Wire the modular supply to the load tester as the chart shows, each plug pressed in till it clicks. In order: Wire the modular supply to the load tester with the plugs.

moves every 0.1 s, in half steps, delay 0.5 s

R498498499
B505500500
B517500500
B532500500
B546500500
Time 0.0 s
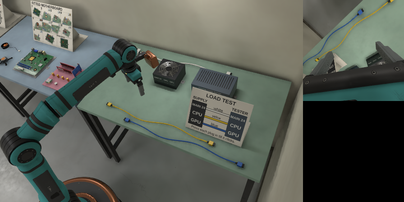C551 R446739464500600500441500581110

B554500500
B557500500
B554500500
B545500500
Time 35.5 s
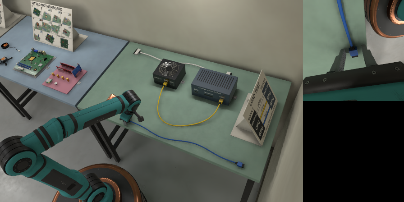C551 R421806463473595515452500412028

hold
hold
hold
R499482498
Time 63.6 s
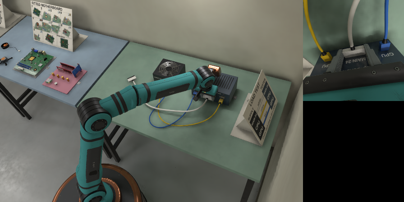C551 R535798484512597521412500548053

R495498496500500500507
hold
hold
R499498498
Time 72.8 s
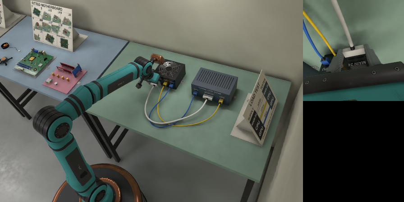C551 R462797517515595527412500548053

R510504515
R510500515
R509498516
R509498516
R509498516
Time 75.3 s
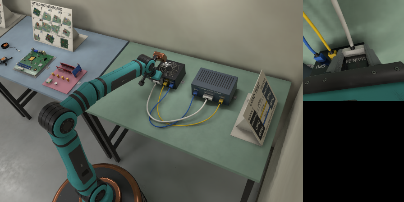C551 R465798523515595528412500548063

hold
R497480495
R497462490
R511442478499500498500
R533434464495500496490
R569436447492498493500
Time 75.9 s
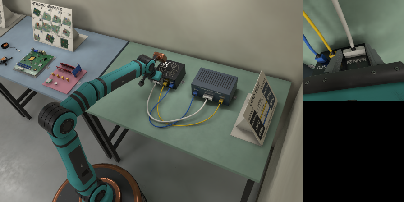C551 R465798522515595527412500548060

R599442430488498491500
R623448417487498489500
R633454413485500490500
R639454413485500488500
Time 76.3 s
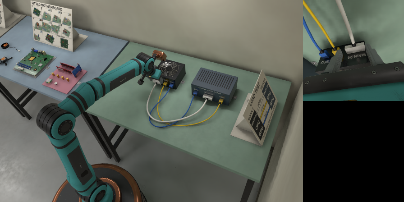C551 R466791519515595527412501548055

R640452415484500486500
R642448418484502486500
R642446421484502486500
R643446423484504486500
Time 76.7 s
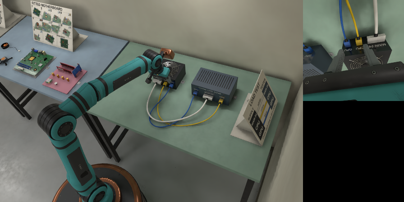C551 R484782508520596521412508546050

R644446422483504484500
R644448422483504484500
R646452420483504484500
R645452420484504486500
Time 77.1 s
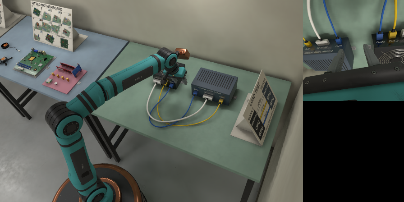C551 R507774495526596512413518546050

R644452421484504486500
R642446421483504486500
R639442421483504484500
R636440424483504484500
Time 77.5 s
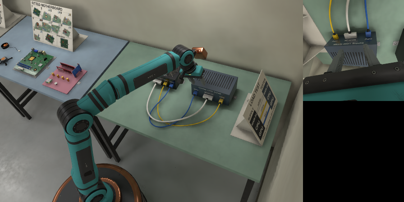C551 R530766483534594503415529545050

R631440427485504485500
R617450435486504487500
R602464445487504489500
R578484460491504491500
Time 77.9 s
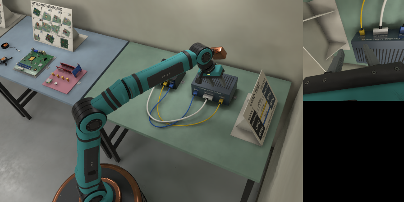C551 R553758470540592494419538544050

R555500472
R531504485
R512504493498500497500
R502498499
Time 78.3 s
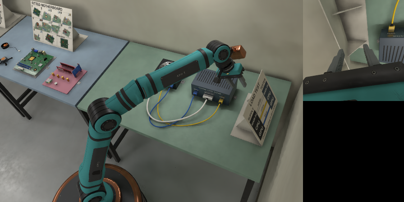C551 R573750459546588487422547542050

hold
hold
hold
hold
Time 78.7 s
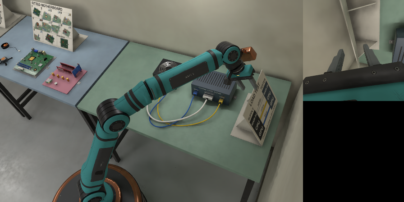C551 R581751455547587484424549542050

R495496503
hold
R495496503
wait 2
R506512499500500500494
R513526495
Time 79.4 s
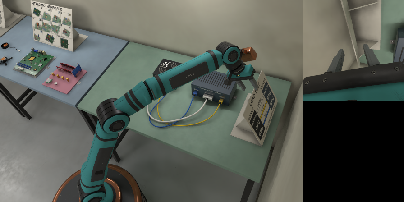C551 R581751456548586484424550542050

R523542492
R526548490500500500486
R523542492
R518532492
R509518495
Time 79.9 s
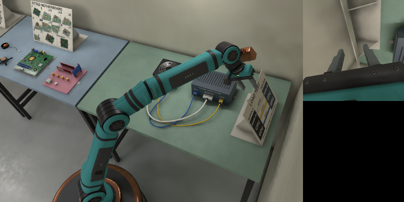C551 R581752456548586484424550542044

hold
hold
R498496501500500500486
hold
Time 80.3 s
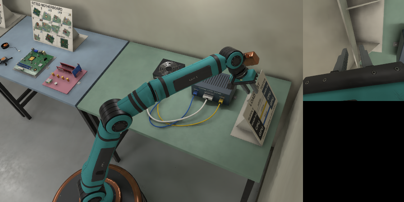C551 R585759454548586484424550542030

hold
hold
R497496499500500500484
hold
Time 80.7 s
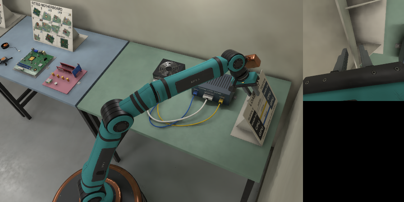C551 R586761454548586484424550542030

hold
hold
hold
hold
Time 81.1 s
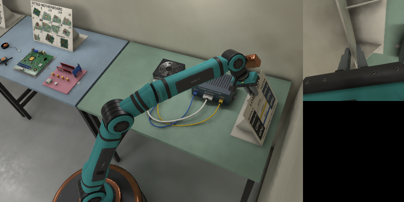C551 R586761454548586484424550542006

R493478499500504500500
R489460497500512500500
R476440495501528502500
R464432491502546503500
R455436488503560505500
R448444486504568505500
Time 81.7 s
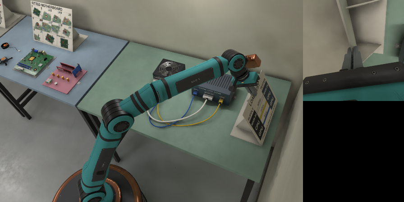C551 R586761454547587484424549542002

R440456483505570506500
R433464481507570507500
R426476478509570507500
R421488476512570507500
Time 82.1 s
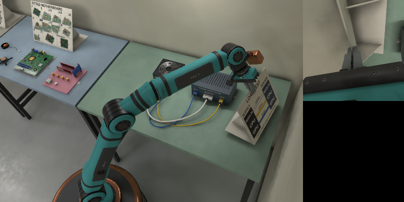C551 R582752452541588475433547558002

R419496475511570505500
R418498475509570504500
R418500475509572505500
R417500476508572503500
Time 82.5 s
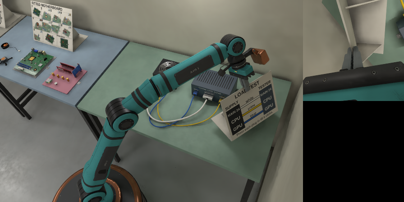C551 R572746449525591466459542581002

R417502476508572503500
R419508476506570500500
R427522479504562499500
R438534482504552499500
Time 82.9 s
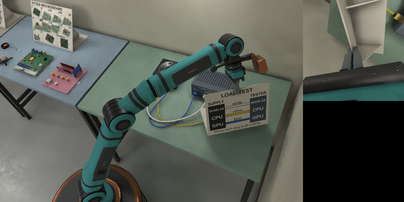C551 R560746445509593465493536593002

R458540487503536501500
R474538494503522501500
R488526497
R494514501
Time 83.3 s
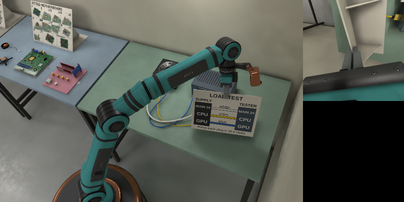C551 R547748441495595468530532590002

hold
hold
hold
R496496500500500500532
